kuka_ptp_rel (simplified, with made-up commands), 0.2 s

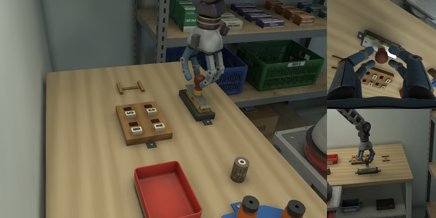R joints 50 12 129 0 39 -166, 560 -306 901, 0 0 -100, -44 90 0, 32, tips 19 -25 146, 18 24 147, -18 25 147, -18 -24 147. Torso joints 333. Base. Camera 913 366 1299, -29 -77 -57, -95 31 6

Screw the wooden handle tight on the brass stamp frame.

PTP_REL {A1 0.02, A2 -0.09, A3 0.06, A4 0.06, A5 0.01, A6 -0.78}
GRIP(32.8)
